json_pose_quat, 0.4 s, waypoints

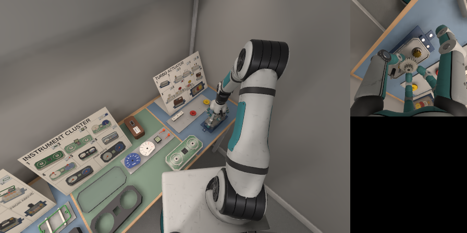R 557 -134 936, 0 -1 -100, 84 54 0, 40, tips 0 -27 146, 89 -29 145, 16 23 146, -16 24 146, -91 -30 145. Camera 14 180 1763, 56 -5 -83, -9 -100 0
{"arm": {"position": [0.557, -0.134, 0.936], "rotation": [0.003, 0.477, 0.879, -0.003], "gripper": 0.040, "thumb": [0.000, -0.027, 0.146], "index": [0.089, -0.029, 0.145], "middle": [0.016, 0.023, 0.146], "ring": [-0.016, 0.024, 0.146], "little": [-0.091, -0.030, 0.145]}}

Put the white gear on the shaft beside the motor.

{"arm": {"position": [0.557, -0.134, 0.916], "gripper": 0.026, "thumb": [0.000, -0.020, 0.143], "index": [0.090, -0.029, 0.145], "middle": [0.011, 0.019, 0.144], "ring": [-0.011, 0.018, 0.144]}}
